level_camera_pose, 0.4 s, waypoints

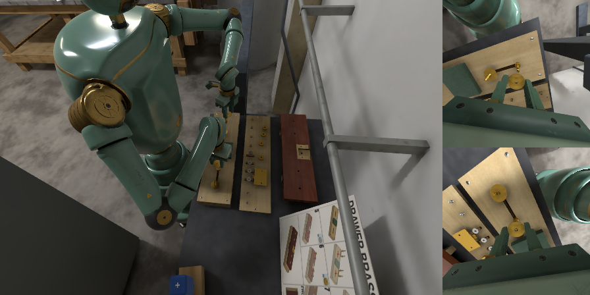R -57 714 429, 0 100 0, -92 0 39, 33. L -8 701 687, 0 100 0, 62 0 79, 34. Base. Camera 811, -5 82 57, 100 6 0
R486679357500600500408500539033 L498675422500600500562500579034 B500500500

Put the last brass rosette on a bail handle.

R486680357500600500408500539022 L497676422500600500562500579022
